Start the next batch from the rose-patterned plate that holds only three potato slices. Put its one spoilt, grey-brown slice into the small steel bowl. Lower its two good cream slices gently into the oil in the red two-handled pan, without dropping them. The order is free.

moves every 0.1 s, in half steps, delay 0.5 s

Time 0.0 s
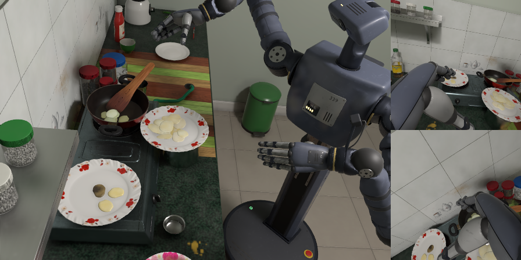C542 R495643519457552426420515558096t515488623i521606624m504606625r487607622l472604602e572628610 L577667427458560568591528532096t515512623i521394624m504394625r487393622l472396602e668710395

hold
Rm500498500
Ri498500500m500481499r500489501l500498501
Ri496500500m500456485r500458494l502476507
Ri495500500m502445462r502437467l506446496
Rm502460457r503450448l507439468
Ri498500500m502483470l505462455
Rl501489465
Rm500499494l500500486
Rm500500495r500501495l501500495
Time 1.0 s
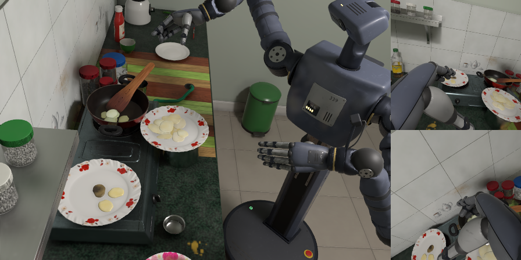C542 R495643519457552426420515558080t515488623i517606624m504560609r488562613l474576609e572628610 L577667427458560568591527532096t515512623i521394624m504394625r487393622l472396602e668710395

Rl501501497
R498502500502498500500r500500498l501501499
R496504499504496501500r500500499l500501499
R494506499506492499500e487514503
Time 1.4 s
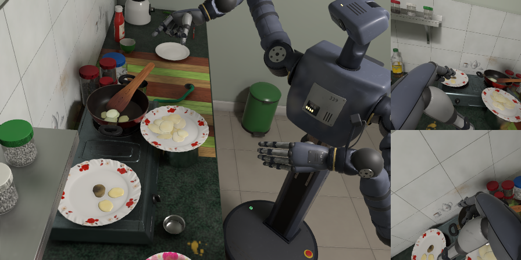C542 R495643519457552426420515558071t515488623i515605624m506543578r490539571l478538563e572628610 L577667427458560568591527532096t515512623i521394624m504394625r487393622l472396602e668710395

R490510500510490500500e481522504
R486514499512486501500e477526503
R484518496514484501500e473528502
R485520494518480502500e469532501
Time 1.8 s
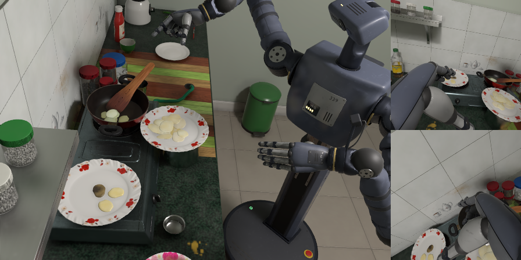C542 R495644519457552426419514557072t515488623i515605624m506544574r490540567l479539561e572628610 L577667427458560568591527532096t515512623i521394624m504394625r487393622l472396602e668710395

R483524492522476503500e466536498
R482528490522472503500e462540495
R478532487524470503500e458544494
R479536483526468504500e453546489
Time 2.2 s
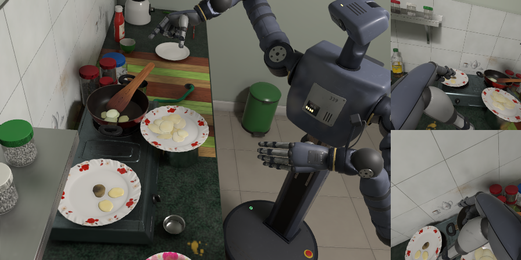C542 R493647518465559427413509549072t515488623i515606624m506544574r490540566l479539560e567633611 L577667427458560568591527532096t515512623i521394624m504394625r487393622l472396602e668710395

R480540479527464506500e452550485
R479542475529460509500e451552480
R481546469531456509500e450550476
R484548463530452511500e449554472
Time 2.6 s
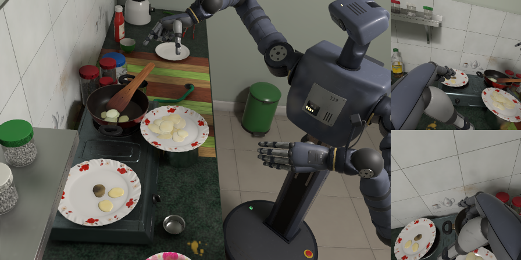C542 R489653516478570432405500532072t515488623i515606624m506544574r490540566l479539560e559642611 L577667427458560568591527532096t515512623i521394624m504394625r487393622l472396602e668710395

R485550460529450515500e450552466
R488548456531448517500
R491548451530446519500
R494548445528444521500
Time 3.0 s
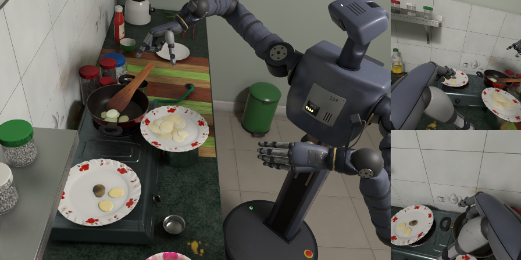C542 R485663512492583444400492502072t515488623i515606624m506544574r490540566l479539560e548653606 L577667427458560568591527532096t515512623i521394624m504394625r487393622l472396602e668710395

R495546441528444521500e453542446
R498544438528444523500e456536441
R500538436525442526500e462528442
R505536435523442526500
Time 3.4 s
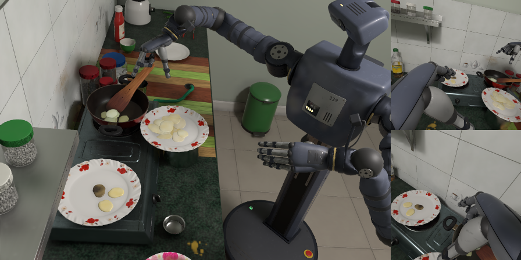C542 R483674503500593463409484461072t515488623i515606624m506544574r490540566l479539560e538663598 L577667427458560568591527532096t515512623i521394624m504394625r487393622l472396602e668710395

R507532436519444525500
R509530436516446526500
R509524436516448526500
R510520439515452526500
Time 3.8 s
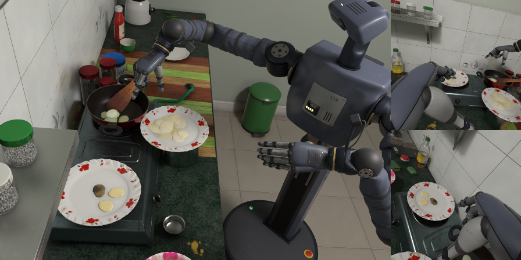C542 R482684490496598482437483424072t515488623i515606624m506544574r490540566l479539560e528672585 L577668427458560568591527532096t515512623i521394624m504394625r487393622l472396602e668710395

R511518443513454525500e485510449
R512514447511458523500e488502456
R513510454508464520500
R513508460506468518500
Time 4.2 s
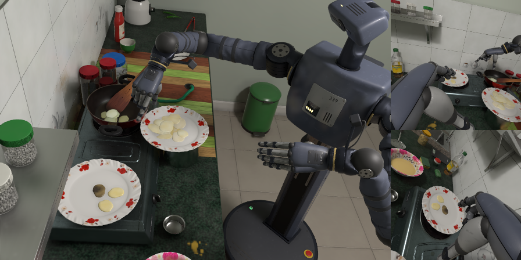C542 R483690477483598491476487404072t515488623i515606624m506544574r490540566l479539560e522677572 L577667427458560568591527532096t515512623i521394624m504394625r487393622l472396602e668710395

R510506465505472513500
R509506471506478512500
R507504479504484509500
R505502487501490506500
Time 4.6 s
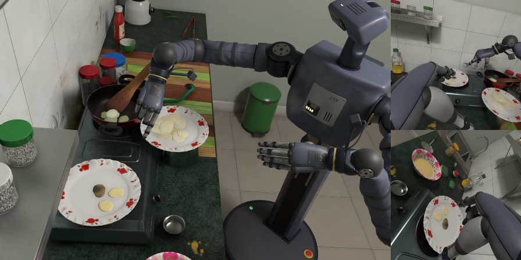C542 R485693465469595492508494401072t515488623i515606624m506544574r490540566l479539560e519679562 L577668427458560568591527532096t515512623i521394624m504394625r487393622l472396602e668710395

R503500495
hold
R500500500500500500500
hold
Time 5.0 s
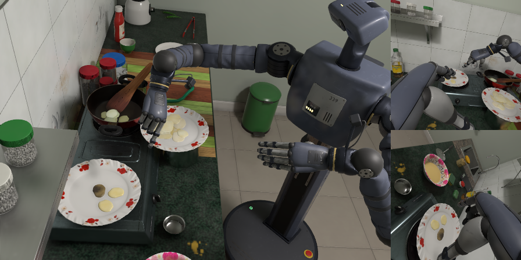C542 R486694459462592490526500403072t515488623i515606624m506544574r490540566l479539560e518679555 L577668427458560568591527532096t515512623i521394624m504394625r487393622l472396602e668710395

R500500500
R493508496t500508502i500492502
R480526489t500512501i500489501
R464548479t500512501i500488501
R451566470t500510498i500489494
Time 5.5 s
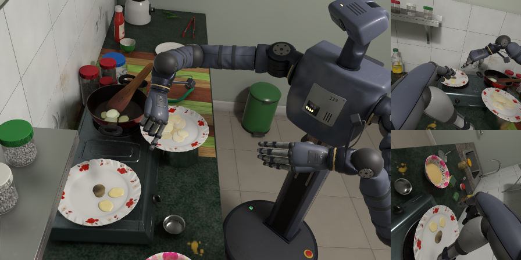C542 R486694458461591489527500404072t515488623i515606624m506544574r490540566l479539560e518680555 L577667427458560568591527532096t515512623i521394624m504394625r487393622l472396602e668710395

R444574467t500509493i500488487
R443576464t500512486i500489485
R442576466t500509486i499497493
R444574467501500502500t500504496i500499500
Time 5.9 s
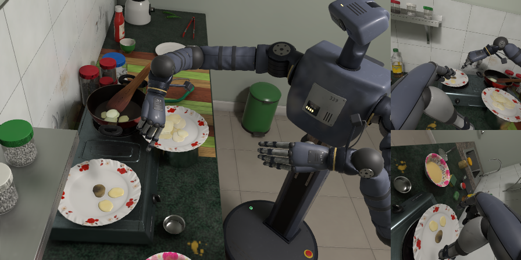C542 R482700456461591489527500404055t515499625i515594625m506544574r490540566l479539560e518682552 L577667427458560568591528532096t515512623i521394624m504394625r487393622l472396602e668710395

R449568470t500506499i501492496m500500498r500500498l500500498
R461554474t500501498i500498499m501500500r500500499l500500499
R473534483t500505496i500497499m500500498r500500498l500500499
Rt501507496i501495498m500500497r500500497l501500497
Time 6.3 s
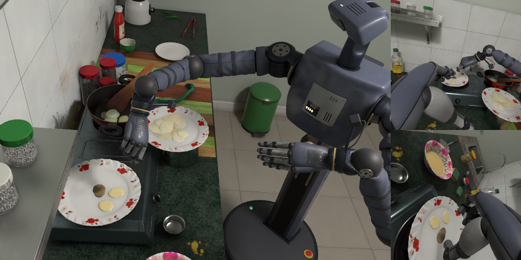C542 R470716448462592489527500404033t516513612i515580611m506544574r490540566l479539560e519687542 L577668427458560568591527532096t515512623i521394624m504394625r487393622l472396602e668710395

hold
R501498502t500495500i500505499m500500502r500500502l500500502
Ri499508501r500500502l500500502
Rm500500503r500500502
